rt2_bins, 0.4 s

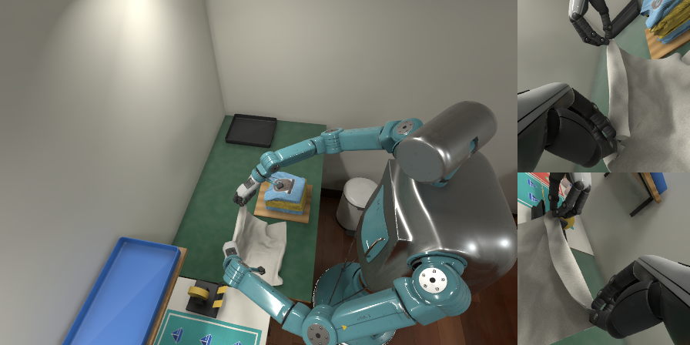R 607 -117 175, 20 5 -98, 72 67 18, 0, tips 16 42 123, 21 56 125, 4 55 124. L 607 117 148, 18 -6 -98, -46 88 -14, 0, tips 15 -42 122, 21 -56 125, 4 -55 124. Base. Camera 373 497 1195, 16 -60 -78, -98 -19 -5

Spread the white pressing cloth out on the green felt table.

0 135 128 122 129 126 128 255 128 128 128 128 128 128 128 128 128 134 128 122 128 127 128 255 128 128 128 128 128 128 128 128 128 128 128 128
